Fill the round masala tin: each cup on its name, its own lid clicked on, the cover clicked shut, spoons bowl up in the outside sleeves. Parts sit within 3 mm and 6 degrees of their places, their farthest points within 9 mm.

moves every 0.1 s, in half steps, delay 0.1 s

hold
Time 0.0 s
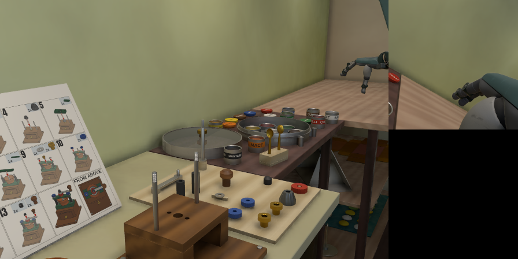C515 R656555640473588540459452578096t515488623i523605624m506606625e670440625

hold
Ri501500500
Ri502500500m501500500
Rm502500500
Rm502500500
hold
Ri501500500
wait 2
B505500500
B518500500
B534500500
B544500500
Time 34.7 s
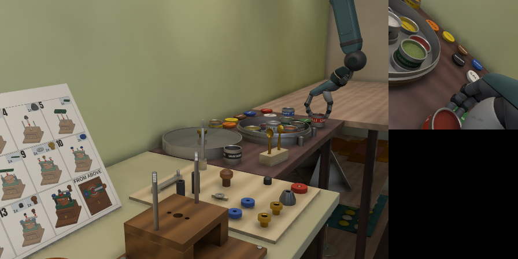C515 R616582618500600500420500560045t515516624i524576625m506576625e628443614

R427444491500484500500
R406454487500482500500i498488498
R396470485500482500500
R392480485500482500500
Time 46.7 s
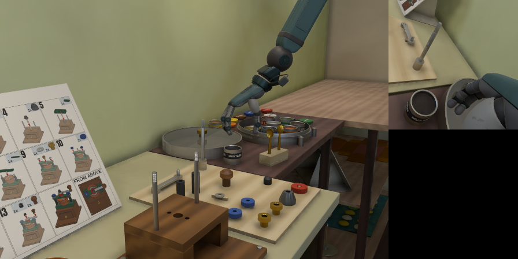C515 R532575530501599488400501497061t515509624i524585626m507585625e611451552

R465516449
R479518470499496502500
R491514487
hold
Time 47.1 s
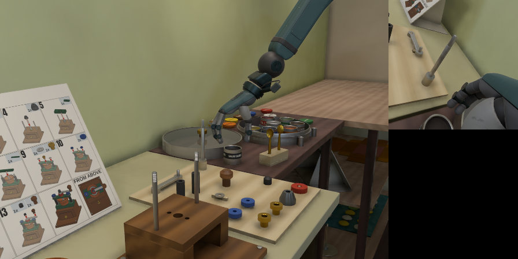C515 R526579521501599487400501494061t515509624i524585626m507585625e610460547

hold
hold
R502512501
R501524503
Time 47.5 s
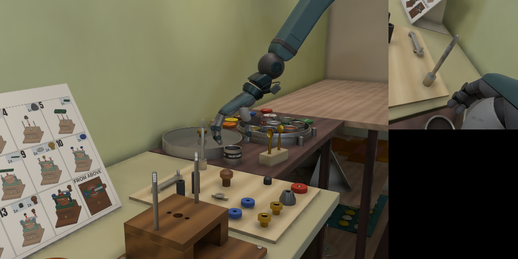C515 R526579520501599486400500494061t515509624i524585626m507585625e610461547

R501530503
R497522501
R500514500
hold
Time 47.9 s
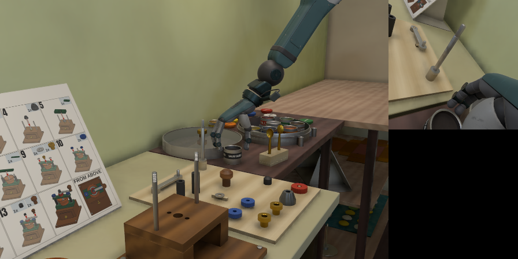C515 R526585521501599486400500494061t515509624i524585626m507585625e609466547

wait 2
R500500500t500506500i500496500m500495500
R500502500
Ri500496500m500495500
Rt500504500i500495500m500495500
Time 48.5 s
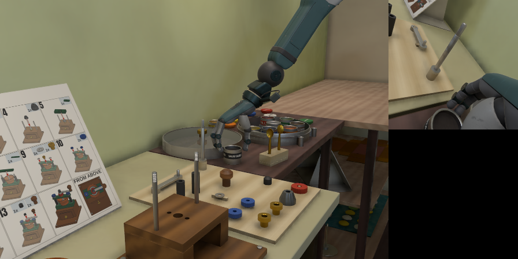C515 R526585520501599486400500494055t515512624i524582626m507582625e609466547

Rt500504500i500495500m500495500
Ri500495500m500495500
Rt500499500i500494500m500500499
R502498501t500504499i499498499m500498499
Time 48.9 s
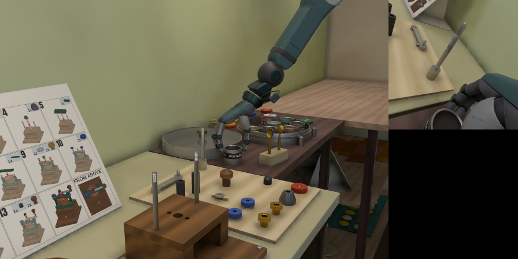C515 R526585520501599486400500494048t515515625i524577626m507577626e609466547

R503484504t501513498i499495499m500494498
R505468509500502500500t502523496i499492498m499490498
R509450527500504500500t502523496i499490499m499489498
R518442549500508500500t502523495i499488498m499488497
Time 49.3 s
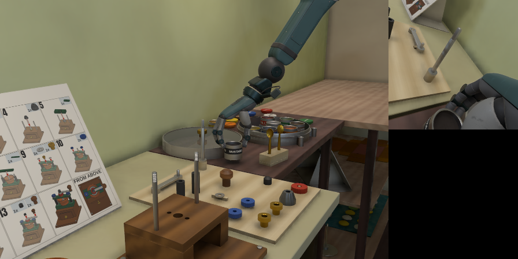C515 R526581522501599486400500495045t515517624i524576625m506577625e610463547

R528448574500512500500
R537460594500516500500m500488497
R540476604501518498500t501522496
R543486608501518498500
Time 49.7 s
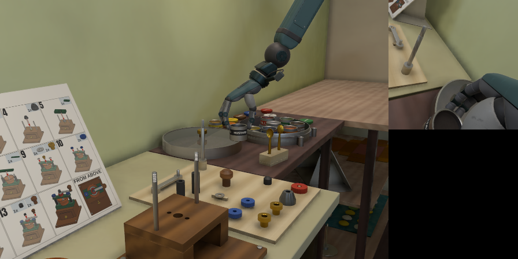C515 R532571538499599486400500504044t515517624i524576625m506577625e612449554

R543496608501518498500
R542500610500520500500
R541502611500520500500
R542504610500520500500
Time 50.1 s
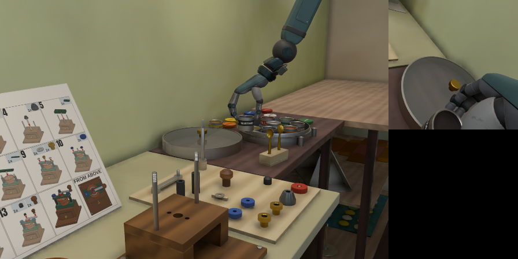C515 R540570560497599486402500518045t515517624i524575625m506576625e613442565

R540506604501520498500
R538510596501518498500
R527512573500514500500
R519514547500510500500
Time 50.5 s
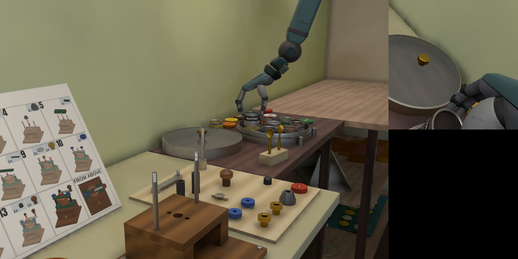C515 R548572580496599487405500531045t515517624i524575625m506576625e614440576

R508508524
hold
hold
hold
R499508502
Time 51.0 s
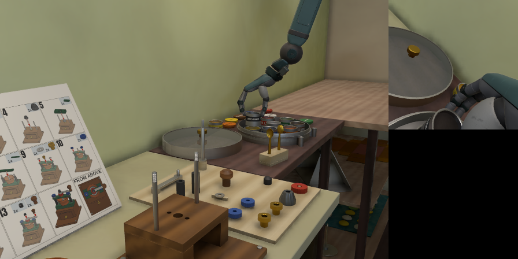C515 R549573584495599487406500534045t515517624i524575625m506576625e615441579

R499518502
R499528502
R499534502
R501534503
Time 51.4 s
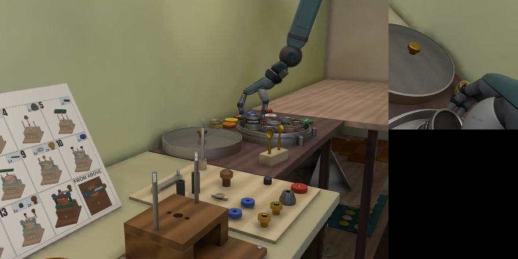C515 R549577584496599487406500534044t515517624i524575625m506576625e613444580

R499528502
R500520500
R501514498
R500506500
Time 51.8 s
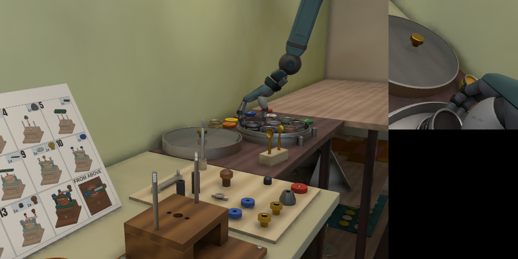C515 R549583584496599487406500534044t515517624i524575625m506576625e612449580

hold
Rt500523495i499489498
hold
Rt500517497i499492499m500491498
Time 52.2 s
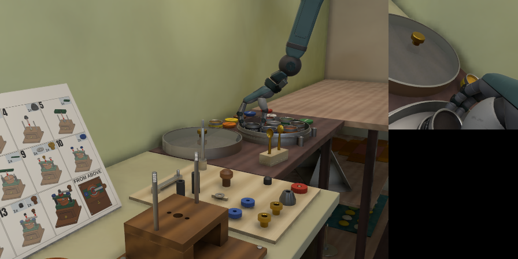C515 R549584584495599487406500534044t515516624i524575625m506576625e611450580

R500502500t500506500i499497500m500497500
R500504500t500499500i500501500m500501500
Rt500497500i500503500m500503500
R502500501t500496500i500505500m500505500
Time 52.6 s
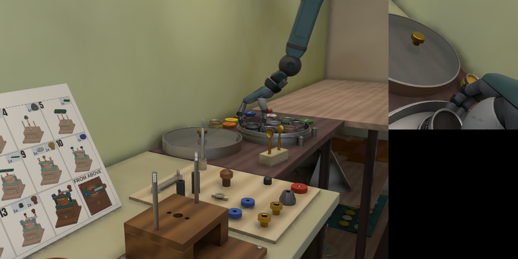C515 R549584584495599487406500534047t515515625i524576626m506577625e611450580

R499486502t500496500i500506500m500506500
R493472505i500504500m500503500
R472466515503496499500t500499500
R450472525508492497500
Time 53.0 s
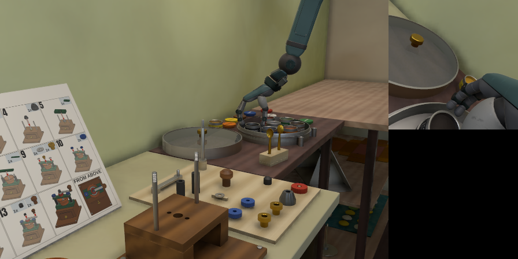C515 R548581585495599487406500534057t515511625i524582625m506583625e612448580

R432480534513484495500t500501500
R429488536521476494500
R431492536523470494500
R432496534524470496500
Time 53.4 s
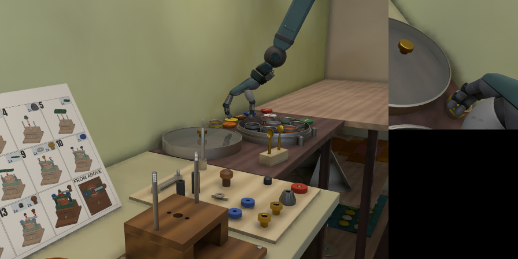C515 R536577591499600496403500523056t515511625i524582625m506582625e612450582

R431502536521474497500
R431506536518478500500
R445510531513486502500
R464514520506494501500
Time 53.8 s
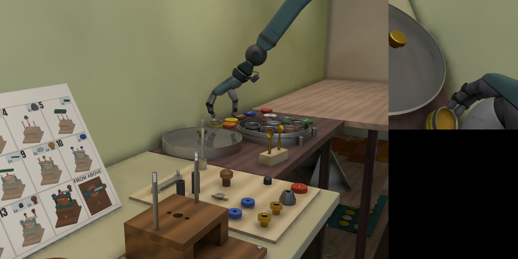C515 R522577598501599511400501504056t515511625i524582625m506582625e609460583

R482512509
hold
hold
hold
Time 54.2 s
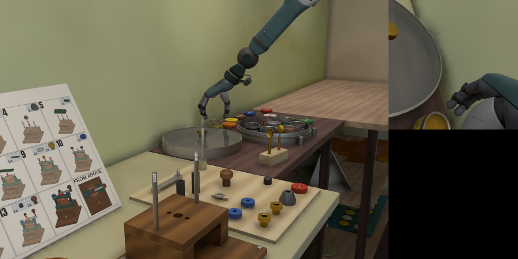C515 R517579601501599514400500502056t515512625i524582625m506582625e609467584

R502512501t500498500i500502500m500502500
R503524499
R503528499
R500522500
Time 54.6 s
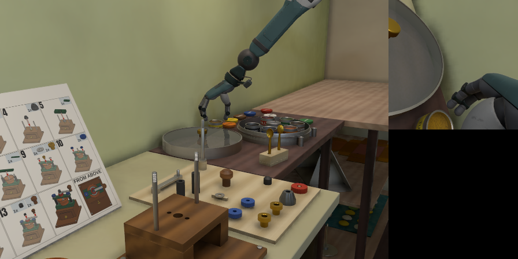C515 R517582601501599514400500502058t515510625i524584625m506584625e609468584

R500514500
hold
hold
hold
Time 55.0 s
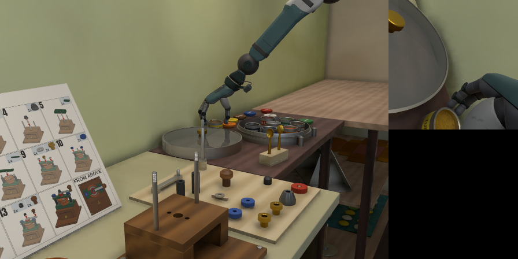C515 R517585601500599514400500502059t515510625i524584625m506584625e608471584

R500500500t500505500i500495500m500495500
R500502500
Ri500495500m500495500
Rt500504500i500495500m500495500
Rt500504500i500495500m500495500
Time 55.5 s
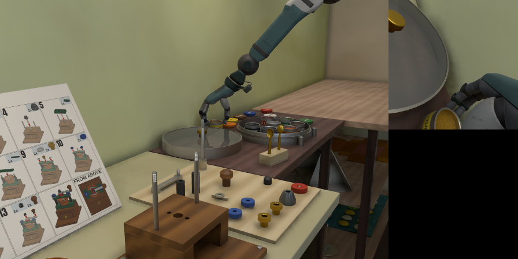C515 R517585601500599514400500502050t515514625i524579625m506579625e608472584

Rt500504500i500495500m500495500
Ri499498499m500498499
R500498500t501513498i499495499m500495498
R502488501t502522495i499491498m500492497
R504474500t502523495i499490498m500491497
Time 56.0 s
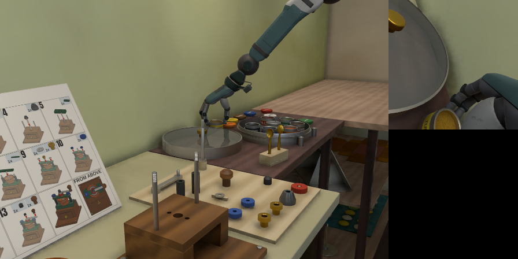C515 R517585601500599514400500502047t515515625i524576625m506576625e608472584

R518454500t502523495i499488498m500488497
R534444499500502500500i498487498
R555446500
R576460499500504500500t501522495
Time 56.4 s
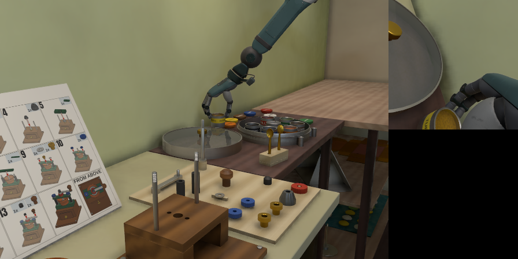C515 R520577601500599514400500502044t515517624i524576625m506576625e609461584

R591476500
R598488501499504497500
R593498501499504497500
R582504500
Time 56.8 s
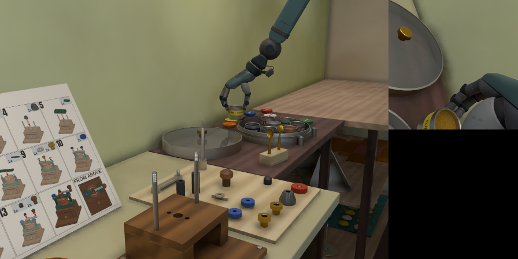C515 R538571601500599514400499505044t515517624i524576625m506576625e614445585

R560512500501502498500
R537514502500502500500
R517512502
hold
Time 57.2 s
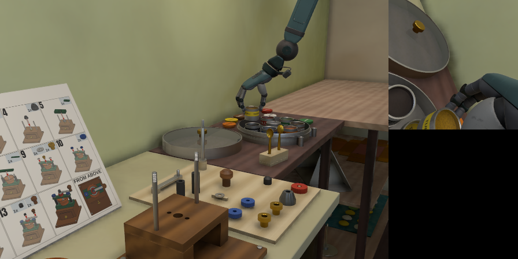C515 R551573601500599514400500506044t515517624i524576625m506576625e616441586

R500500500499500497500
hold
hold
R500508500
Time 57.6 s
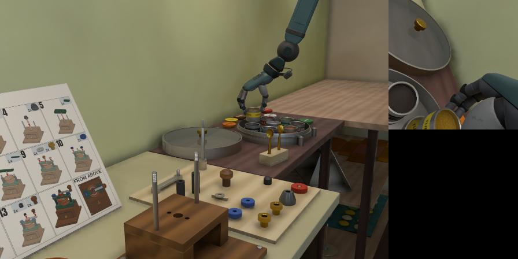C515 R551574601501599514400501507044t515517624i524576625m506576625e616441586

R500518500
R498528499
R498532499
R500532500
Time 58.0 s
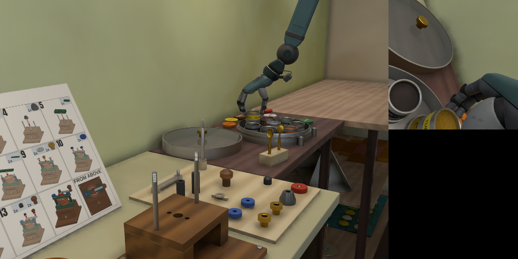C515 R551577601502599514400501507044t515517624i524576625m506576625e615444587

R500526500
R500520500
R500516500
hold
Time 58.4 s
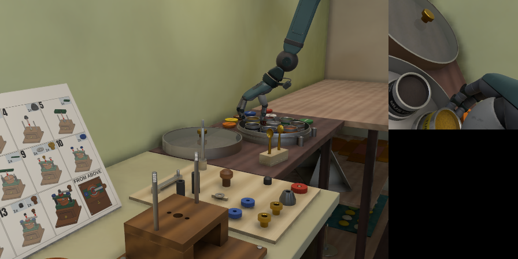C515 R551583601502599514400501507044t515517624i524576625m506576625e613449587

hold
hold
R500502500t500517497i499491499m500492498
Rt500506500i500497500m500497500
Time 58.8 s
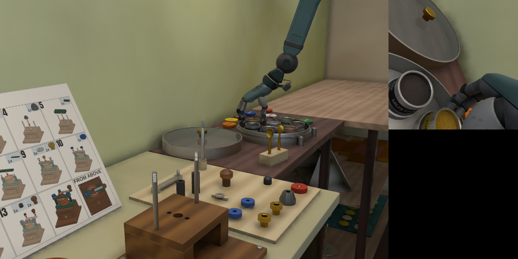C515 R551584601502599514400501507044t515517624i524576625m506576625e613450587

Rt500499500i500501500m500501500
R500500500t501497500i500503500m500503500
R501488503t501496500i500505500m500505500
R498474508
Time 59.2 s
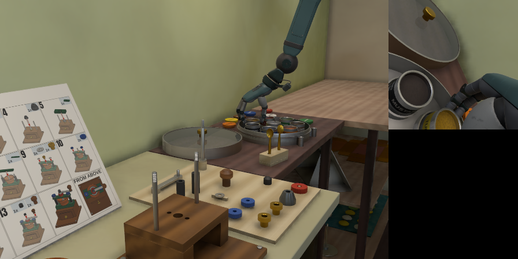C515 R551584601502599514400501507048t514514624i524577625m506578625e613450587

R489472528502504501500i500503500
R479480552
R469490576506504501500m500501500
R465500594510502498500
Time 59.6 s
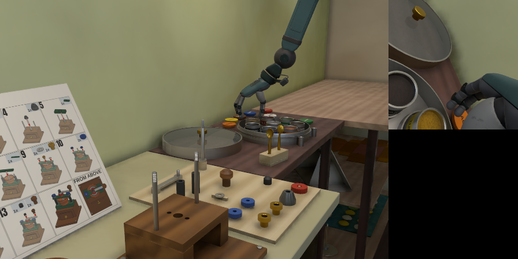C515 R549579606502599515400500509055t515511624i524581625m506581625e614447589

R462508601512500499500
R462512601513498500500
R465520594512500499500
R469526585507502499500
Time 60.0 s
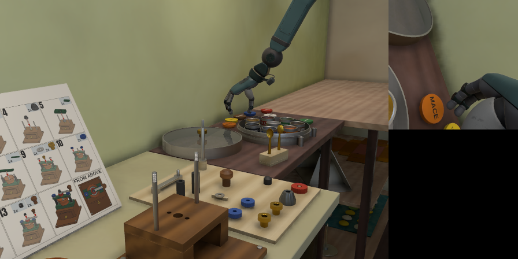C515 R541580626502598522400500509056t515511624i524581625m506582625e615455597

R479528561504502500500
R490526535504502502500
R496516513
hold
